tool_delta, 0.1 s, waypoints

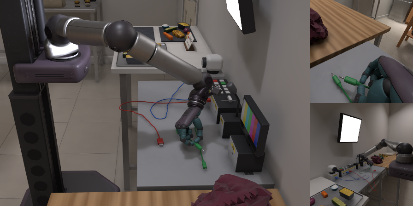R 146 676 944, 26 87 -41, -85 0 -53, 0, tips 18 37 106, 19 54 108, 7 44 66, -10 42 59, -22 41 53. Base. Camera 1518, 1 47 88, 100 -1 0

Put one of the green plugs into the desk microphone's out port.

R477474484516500470501t500502499i501496498m500500500r500500499l500500500 B500500500
